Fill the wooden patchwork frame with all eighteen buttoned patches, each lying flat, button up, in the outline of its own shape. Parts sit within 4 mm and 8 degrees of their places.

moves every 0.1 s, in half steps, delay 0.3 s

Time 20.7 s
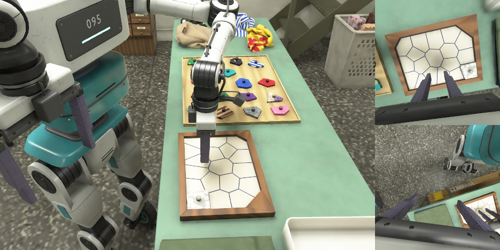C540 R442599337500600500546500589128e380557303 L511657410500600499496499400042e526579484

L507500611
L505500610502502501500
L503502609e460478606
L502502610503502499500e449480603
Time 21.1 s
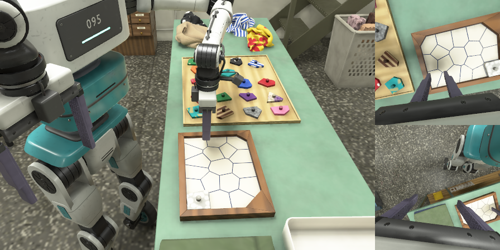C540 R442599337500600500546500589128e380557303 L512657431500600499496499400042e523577509

L501500609e437484603
L498500610
L497500607502502501500
L496502609
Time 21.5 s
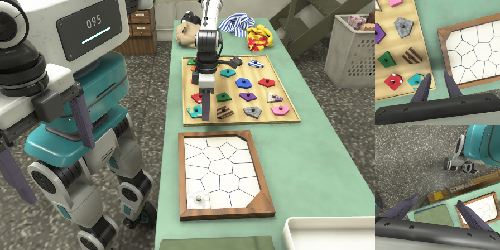C540 R442599337500600500546500589128e380557303 L512657459500600499494499400042e511574532

L493504609
L491506605502502501500
L493518585
L497526558
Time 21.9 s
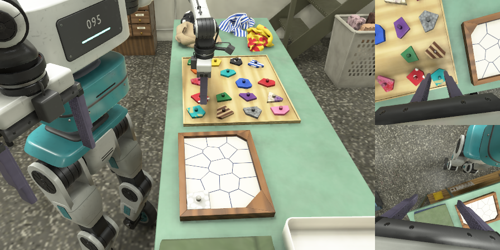C540 R442599337500600500546500589128e380557303 L512657479500600499493499400042e490570552

L499520530
hold
hold
hold
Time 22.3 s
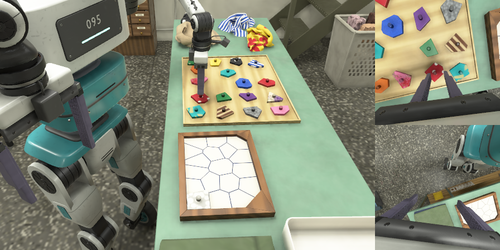C540 R442599337500600500546500589128e380557303 L510661496500600500492500400042e478567558

L501516498
L500530500500500500488
L500532500
L500524500
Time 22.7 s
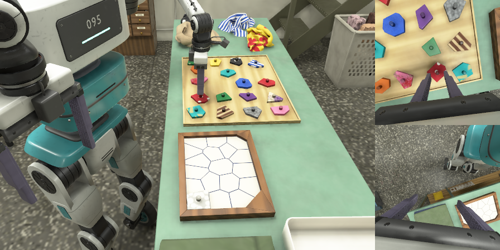C540 R442599337500600500546500589128e380557303 L510663496500600500492500400042e478567558

L500514500
hold
L500500500
L500500500500500500470
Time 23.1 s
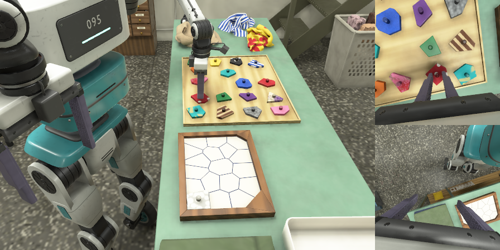C540 R442599337500600500546500589128e380557303 L510668496499600500492500400030e481568557

hold
hold
L500500500
hold
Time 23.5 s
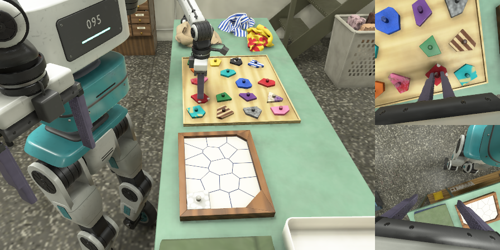C540 R442599337500600500546500589128e380557303 L510668496500600500492500400013e481568557

hold
L501470496500498500500
L505442486500492500500
L514436451500470500500
L524448412500444500500
L529468387500430500500
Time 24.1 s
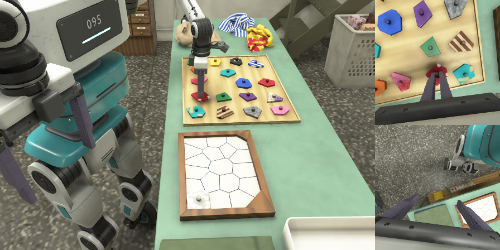C540 R442599337500600500546500589128e380557303 L511660493500600500498500400013e480567557

L530488378500426500500e621518408
L527498375500424500500e611514397
L522500375500422500500e596512391
L518500374498422499500
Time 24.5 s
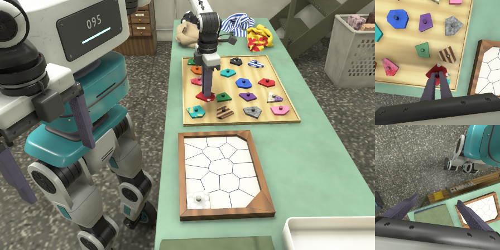C540 R442599337500600500546500589128e380557303 L516655472500600500542500409013e501571544

L516500373498422499500
L512500373498422499500
L510500371498424499500
L506500374498424499500
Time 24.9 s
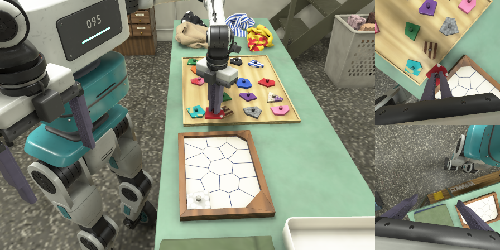C540 R442599337500600500546500589128e380557303 L521655441499600501589501454013e519575518

L502500373498422499500e516512378
L499500374499422497500e506506378
L497500372499422497500e494508377
L493500372497422498500e483510379
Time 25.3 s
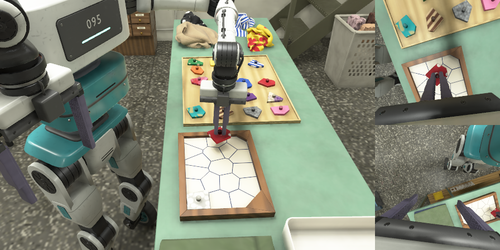C540 R442599337500600500546500589128e380557303 L522655413499600501599501511013e526578491

L489502374497424498500e472510382
L488512378498426499500e459514385
L489526388498432499500e451518394
L491538424497454498500
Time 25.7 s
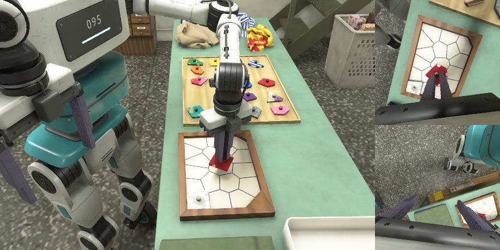C540 R442599337500600500546500589128e380557303 L520655386499600501577500563013e523580463

L496544463498476496500
L502530487497490498500
hold
hold
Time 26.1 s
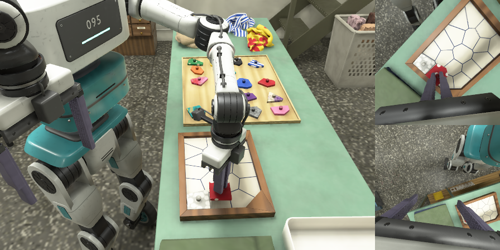C540 R442599337500600500546500589128e380557303 L518663371500600501555500584013e514584446

hold
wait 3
L502508501
L502516501
L500518500
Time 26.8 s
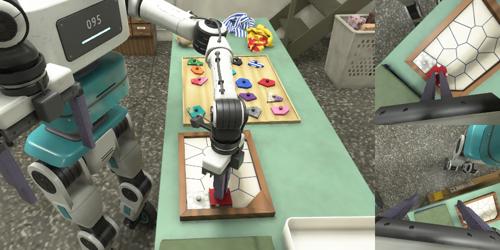C540 R442599337500600500546500589128e380557303 L519663371500600500555500584013e514585446

L498514496
L498508496
hold
hold
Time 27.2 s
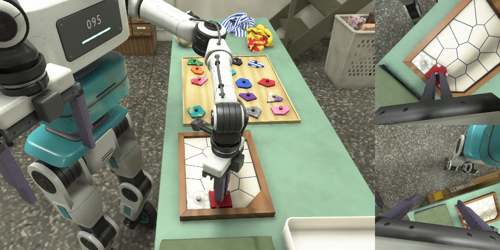C540 R442599337500600500546500589128e380557303 L519667371500600500555500584013e513587445

L500500500500500500519
hold
hold
hold
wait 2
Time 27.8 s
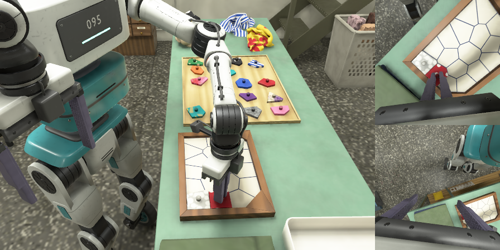C540 R442599337500600500546500589128e380557303 L519667371500600500555500584027e513587445

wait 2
L503472507
L510448521500502500510
L526452561500504500500
L540470597502504501500e549480599
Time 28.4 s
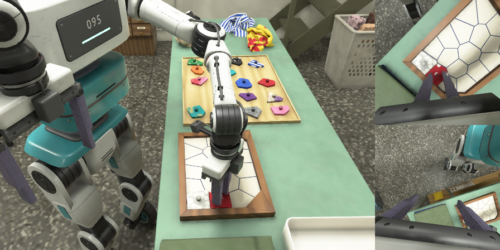C540 R442599337500600500546500589128e380557303 L519665371500600500555500584032e514586446

L548486618502506501500e546482614
L549496623502506501500e534492620
L548500625502506501500e523494622
L549502623502506501500e512494617
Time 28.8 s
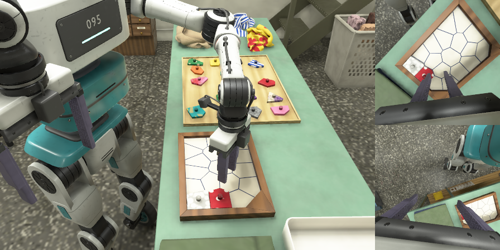C540 R442599337500600500546500589128e380557303 L527657390501600499558500582042e523581465

L551502624502506501500e503492613
L549502623502508501500e495488608
L550500621502508501500
L550500621502506501500
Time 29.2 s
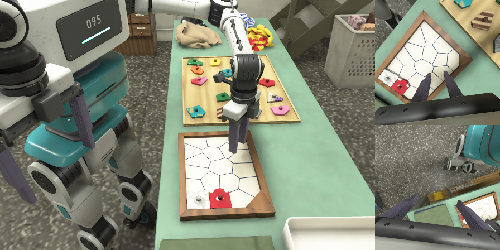C540 R442599337500600500546500589128e380557303 L539657420500600499562500578042e526580491

L549500623502506501500
L549500620502506501500
L549504620503506499500
L548508615501506498500e469486564
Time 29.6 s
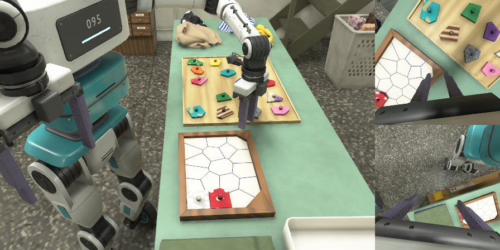C540 R442599337500600500546500589128e380557303 L548657444500600499566501575042e521578513

L536518590
L524526560502502501500
L512520528
L504506508
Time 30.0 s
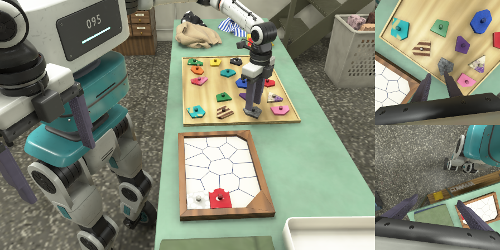C540 R442599337500600500546500589128e380557303 L557659467500600499569500573042e514576528

L500500500
hold
L500502500
L501516498
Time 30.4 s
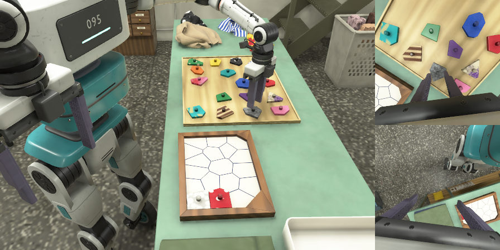C540 R442599337500600500546500589128e380557303 L559662471499600500569500572042e514577528

L501530498498500499488
L500532500
L500526500
L500514500
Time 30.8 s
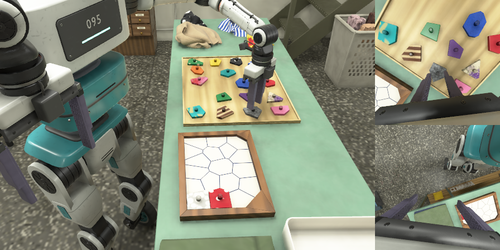C540 R442599337500600500546500589128e380557303 L559665471500600500569500572042e514578528

hold
hold
L500500500500500500470
hold
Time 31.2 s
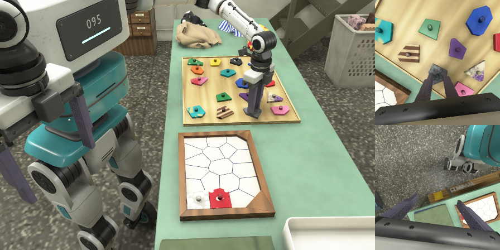C540 R442599337500600500546500589128e380557303 L559668471500600500569500572030e514579527

hold
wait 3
L499474497
L497448491500496500500
L488438461502482501500
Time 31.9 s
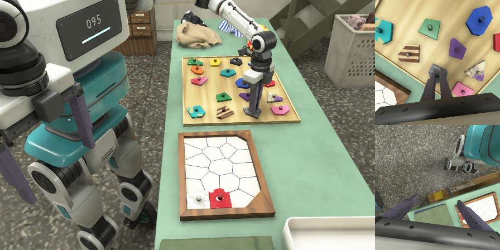C540 R442599337500600500546500589128e380557303 L559668471500600500569500572013e514579527

L479444425502468501500
L474464400502460501500e533494440
L472484389500454500500e536500425
L468498387500452500500e532506420
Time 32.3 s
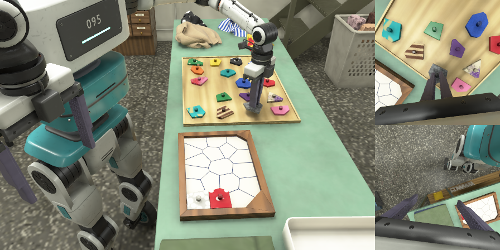C540 R442599337500600500546500589128e380557303 L557657462500600500559500581013e516577524

L468500387498452499500e527510417
L468500384498452499500e523510409
L468500384498452499500e518512403
L469500385498452499500e511512399
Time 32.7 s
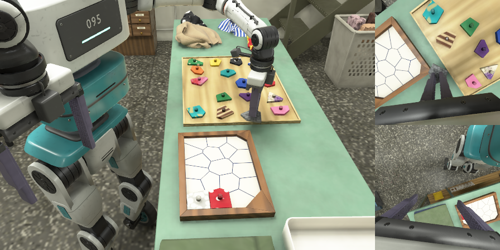C540 R442599337500600500546500589128e380557303 L550655438500600501528499596013e523577507

L469500385497450501500e504508399
L469500385497450501500
L469500385498452499500
L468502387498452499500
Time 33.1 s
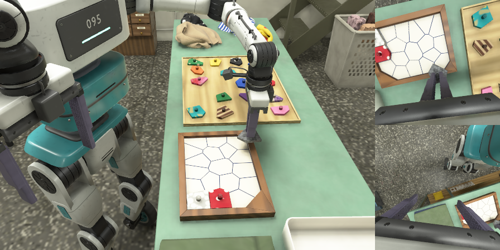C540 R442599337500600500546500589128e380557303 L544655412500600501491499600013e526579485

L468504387498452499500
L471516390498454499500
L474528403499460497500e450508399
L485538437499474497500e460510431
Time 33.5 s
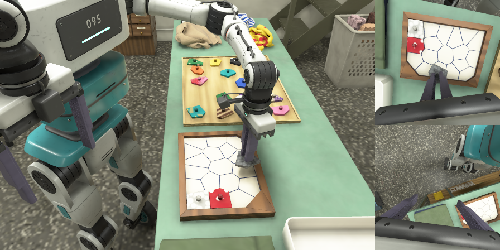C540 R442599337500600500546500589128e380557303 L537655387499600500455499590013e521582460

L494538469498488499500
L500526493
L501510498
L502502501498500499500
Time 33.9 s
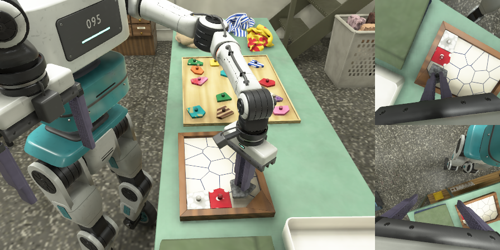C540 R442599337500600500546500589128e380557303 L533661373500600501438499579013e513584444

hold
L502500501
hold
hold
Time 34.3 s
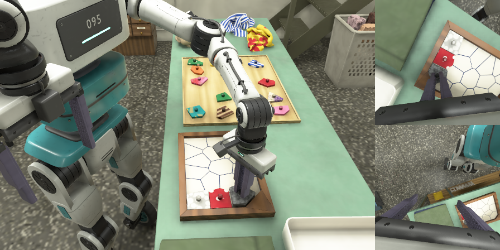C540 R442599337500600500546500589128e380557303 L533664372500600500437500578013e513585444

L500506500
L500512500
L501516498
L501514496
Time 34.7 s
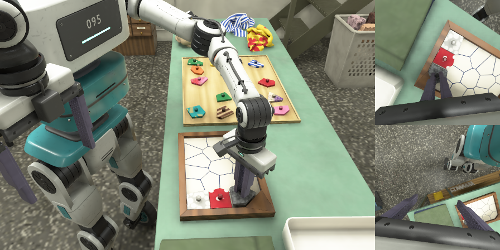C540 R442599337500600500546500589128e380557303 L533664372500600500438500578013e513585444

L501508496
L499502497
hold
hold
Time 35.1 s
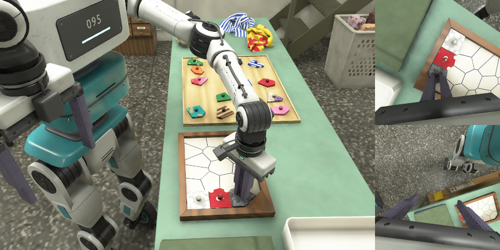C540 R442599337500600500546500589128e380557303 L533667372500600500437500578013e511587443

L500500500500498500519
hold
hold
hold
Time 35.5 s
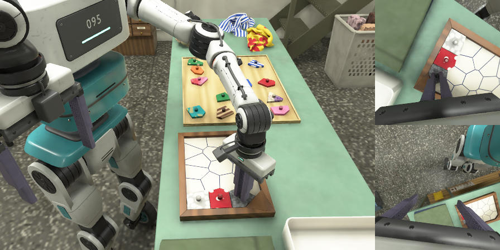C540 R442599337500600500546500589128e380557303 L533667372500600500437500578013e511587443

hold
hold
hold
hold
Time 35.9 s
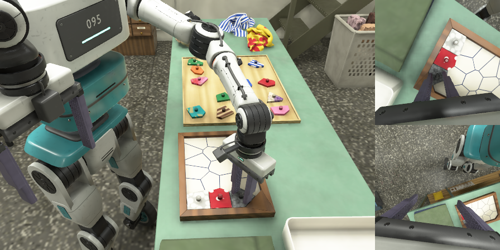C540 R442599337500600500546500589128e380557303 L533667372500600500437500578032e511587443

L500474507
L503448521500500500510
L511452563500498500500
L515470602502494501500e557486609
L516486622502492501500e550490626
L514496628502494501500e536496628
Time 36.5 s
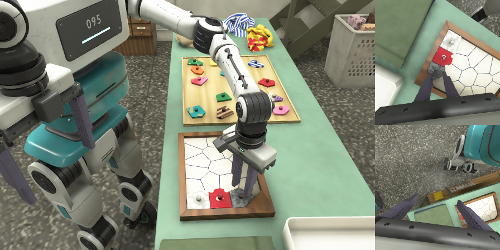C540 R442599337500600500546500589128e380557303 L534659378501600500437501577032e517584451

L513500630501494503500e524496625
L516502629501492503500
L516502629502492501500
L516502629503494502500
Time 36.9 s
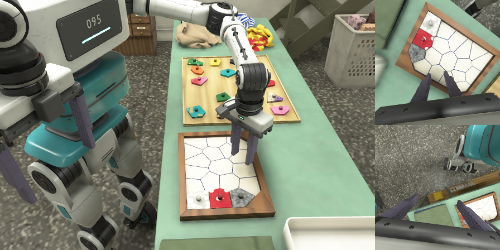C540 R442599337500600500546500589128e380557303 L537657408501600499432501574042e525582479

L516502629503494502500
L516502629501492503500
L514502628501492503500e464482606
L514502628502494501500e458478597
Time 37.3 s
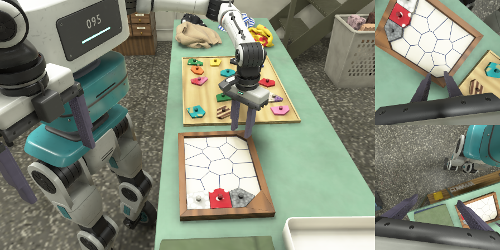C540 R442599337500600500546500589128e380557303 L540657433501600500429501570042e523581506

L515500627502494501500e449476596
L514502628502494501500
L515500627502492501500
L515500627502492501500
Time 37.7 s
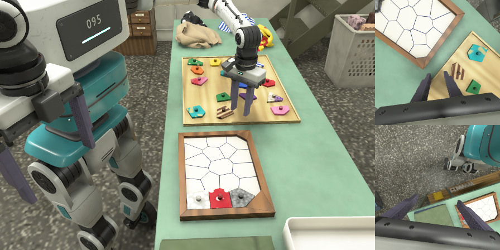C540 R442599337500600500546500589128e380557303 L544657461500600499425500567042e513577529

L518500626500494500500
L515500627500494500500
L515500627503492499500
L515500627503492499500
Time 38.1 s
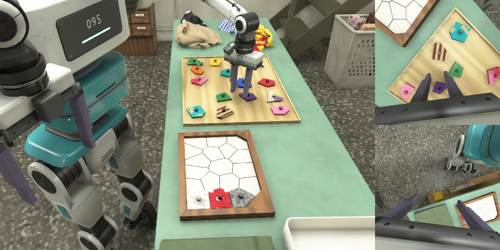C540 R442599337500600500546500589128e380557303 L547657492500600499422500562042e499572545

L517500628500494500500
L515500627500494500500
L515500627502494501500
L515500627502494501500
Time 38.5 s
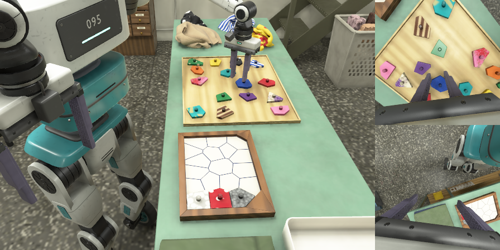C540 R442599337500600500546500589128e380557303 L551657520500600499419500558042e488568553

L517500625501492498500
L517500625501492498500
L517504625503494499500
L514508618502494501500
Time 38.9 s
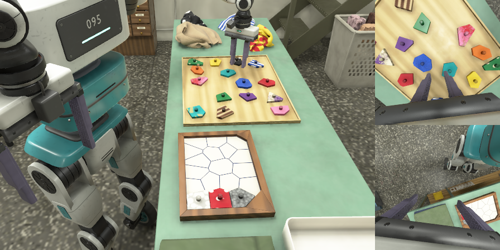C540 R442599337500600500546500589128e380557303 L553657545500600499416500554042e483566556

L512518593
L509526562501496498500
L505520528
L502508508503500499500
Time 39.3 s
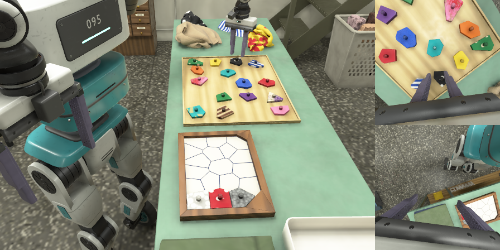C540 R442599337500600500546500589128e380557303 L556660571499600499414500550042e487568554

hold
hold
L501516498
L501530498500500500488
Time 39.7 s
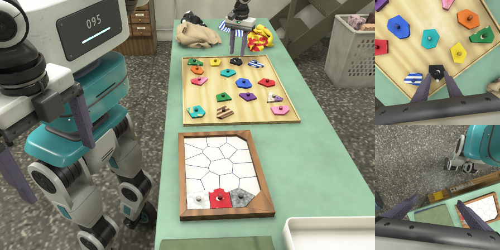C540 R442599337500600500546500589128e380557303 L557662573500600500413500550042e489570553

L501532498
L500526500
L498514499
L500504500
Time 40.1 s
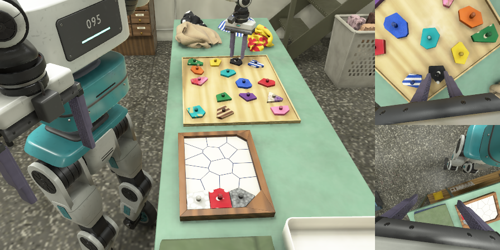C540 R442599337500600500546500589128e380557303 L557667573500600500413500550035e491571551

hold
L500500500500500500470
L500500500
hold
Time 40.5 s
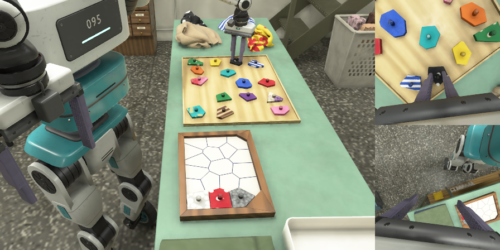C540 R442599337500600500546500589128e380557303 L557668573500600500413500550020e491572551

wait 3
L499472497
L499444487
L495436453
L491446417
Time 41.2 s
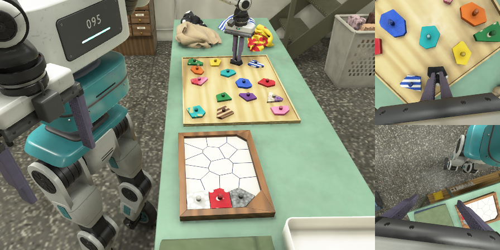C540 R442599337500600500546500589128e380557303 L557666573500600500413500550013e490571552

L489466391
L490486380
L488498376
L488502376
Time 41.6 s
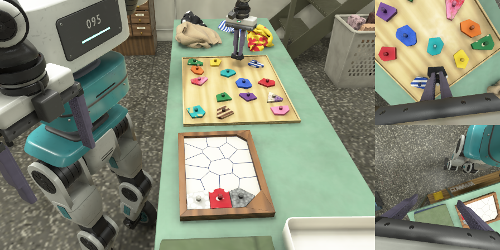C540 R442599337500600500546500589128e380557303 L556655560500600501413500550013e483566556

L489502374
L489502374
L488500376
L487500377
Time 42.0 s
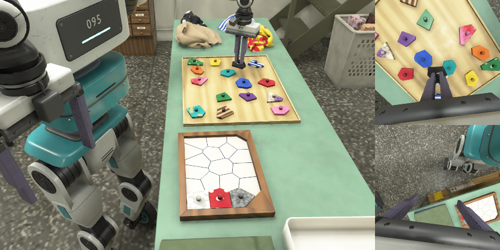C540 R442599337500600500546500589128e380557303 L553655529500600501413500550013e485567554

L490500377
L490500377
L490500377e557522452
L488500376e561518442
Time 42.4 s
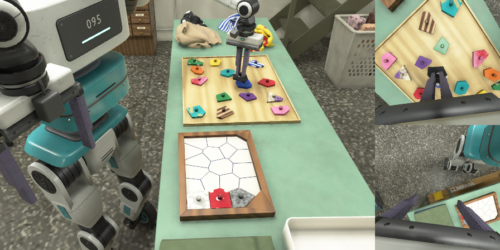C540 R442599337500600500546500589128e380557303 L551655506500600501413500550013e494571549

L489500374e559524434
L488500376e557530427
L488502378e555524419
L490500377
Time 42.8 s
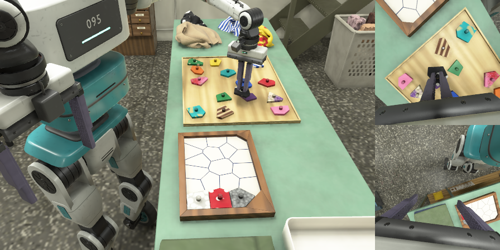C540 R442599337500600500546500589128e380557303 L549655478500600500413500550013e507577536

L489498374
L488500376
L490500377
L490500377e525508392
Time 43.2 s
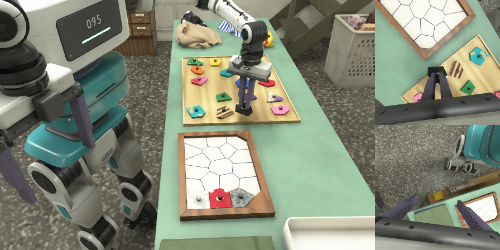C540 R442599337500600500546500589128e380557303 L546655451499600501413499550013e519582517

L488500376e518502389
L488500376
L490500377
L490502377
